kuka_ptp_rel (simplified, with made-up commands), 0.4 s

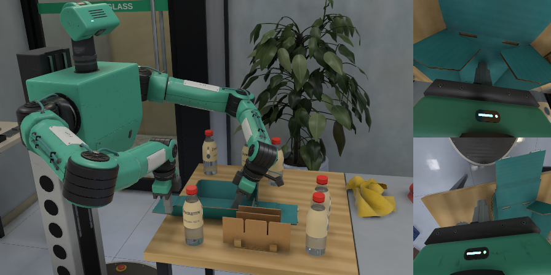R joints 89 34 -107 133 -103 71 -91, 363 -79 834, -2 11 -99, -19 98 12, 0. L joints 76 25 -92 87 102 -89 -109, 528 68 798, -42 -8 -90, 19 -98 0, 0. Torso joints 577. Base. Camera 949 -1062 1493, -39 85 -35, 92 40 -4

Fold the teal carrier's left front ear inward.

R: PTP_REL {A1 -1.91, A2 -1.15, A3 -0.65, A4 -0.98, A5 -2.24, A6 -1.28, A7 0.66}
R: GRIP(37.1)
